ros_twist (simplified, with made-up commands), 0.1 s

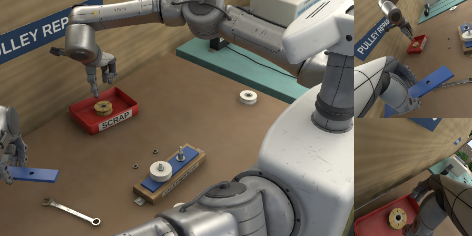R 780 -100 100, 0 0 -100, 34 -94 0, 64, tips 12 11 134, 26 91 135, 7 91 136, -11 43 71. L 587 323 179, 0 0 -100, -57 82 0, 27, tips 15 -29 134, 26 -72 135, 7 -73 135, -11 -47 60. Base. Camera -118 628 861, 50 -61 -61, -77 -64 1

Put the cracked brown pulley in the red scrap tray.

right_twist: {linear: {x: 0.012, y: 0.000, z: -0.010}, angular: {x: 0.00, y: 0.00, z: 0.00}}
right_gripper: {position: 0.064}
right_thumb: {thumb_x: 0.000, thumb_y: 0.000, thumb_z: 0.000}
right_index: {index_x: 0.000, index_y: 0.000, index_z: 0.000}
right_middle: {middle_x: 0.000, middle_y: 0.000, middle_z: 0.000}
right_ring: {ring_x: 0.000, ring_y: 0.000, ring_z: 0.000}
left_twist: {linear: {x: 0.012, y: 0.000, z: -0.006}, angular: {x: 0.00, y: 0.00, z: 0.00}}
left_gripper: {position: 0.013}
left_thumb: {thumb_x: 0.000, thumb_y: 0.000, thumb_z: 0.000}
left_index: {index_x: 0.000, index_y: 0.000, index_z: 0.000}
left_middle: {middle_x: 0.000, middle_y: 0.000, middle_z: 0.000}
left_ring: {ring_x: 0.000, ring_y: 0.000, ring_z: 0.000}
cmd_vel: {linear: {x: -0.035, y: 0.000}, angular: {z: 0.00}}
